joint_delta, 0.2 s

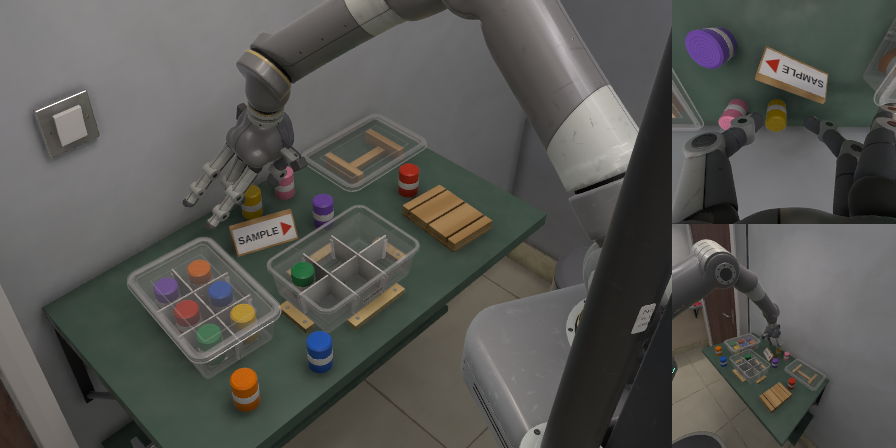R joints -12 48 26 85 -40 45 -80, 662 342 100, 20 13 -97, -44 90 3, 54, tips 0 -40 176, 30 122 160, 0 37 178, -30 124 157. Torso joints 849. Base. Camera -369 475 930, 72 -20 -67, -28 -96 -2

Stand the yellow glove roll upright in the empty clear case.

R472532468436500510558499t500500500i500504497m500500500r500500500 B500500500
